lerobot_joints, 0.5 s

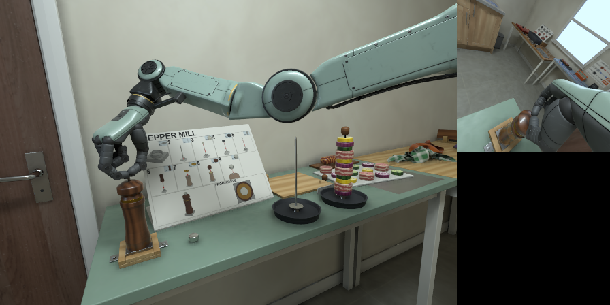R joints -1 67 41 36 -97 -67, 814 136 187, 0 0 -100, 23 97 0, 0, tips 23 46 128, 26 66 130, 8 54 76, -14 51 67. Torso joints 589. Base. Camera 404 488 325, 40 -90 -19, -92 -39 -6
{"j1.pos": -0.9, "j2.pos": 67.4, "j3.pos": 41.5, "j4.pos": 36.0, "j5.pos": -96.9, "j6.pos": -67.4, "grip.pos": 0, "thumb_x.pos": 22.6, "thumb_y.pos": 46.0, "thumb_z.pos": 128.4, "index_x.pos": 25.9, "index_y.pos": 65.6, "index_z.pos": 130.2, "middle_x.pos": 8.3, "middle_y.pos": 53.7, "middle_z.pos": 76.3, "ring_x.pos": -13.8, "ring_y.pos": 51.4, "ring_z.pos": 67.1, "t1.pos": 588.6, "forward.pos": 0.0, "left.pos": 0.0, "turn_left.pos": 0.0}

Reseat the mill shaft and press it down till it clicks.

{"j1.pos": -0.9, "j2.pos": 67.3, "j3.pos": 40.1, "j4.pos": 35.8, "j5.pos": -95.9, "j6.pos": -68.2, "grip.pos": 0, "thumb_x.pos": 24.5, "thumb_y.pos": 56.3, "thumb_z.pos": 123.3, "index_x.pos": 26.9, "index_y.pos": 56.0, "index_z.pos": 124.4, "middle_x.pos": 8.3, "middle_y.pos": 53.1, "middle_z.pos": 76.8, "ring_x.pos": -13.8, "ring_y.pos": 51.4, "ring_z.pos": 67.0, "t1.pos": 588.4, "forward.pos": 0.0, "left.pos": 0.0, "turn_left.pos": 0.0}
